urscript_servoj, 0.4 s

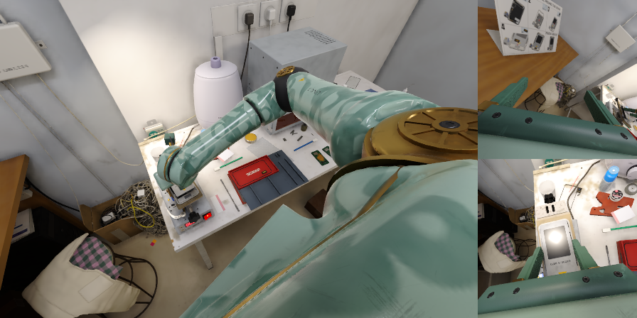R joints 74 39 -102 111 56 -90 -55, 485 -177 133, 53 -10 -84, -19 -98 0, 57. L joints -7 116 -82 135 -59 -86 28, 239 457 247, 91 -6 -41, 10 -93 36, 110. Torso joints 376. Base. Head -46 51. Camera 105 -55 656, 43 -45 -78, -72 -69 0
servoj([1.2880, 0.6829, -1.7886, 1.9454, 0.9819, -1.5629, -0.9551]) # right
rq_move(123) # right
servoj([-0.1285, 2.0218, -1.4359, 2.3493, -1.0292, -1.5046, 0.4867]) # left
rq_move(0) # left
set_torso([0.376])
set_base([0.000, 0.000, 0.0000])
set_head([-0.8071, 0.8956])

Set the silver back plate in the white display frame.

servoj([1.2707, 0.6738, -1.7940, 1.9221, 0.9568, -1.5429, -0.9589]) # right
rq_move(137) # right
set_head([-0.8058, 0.8956])
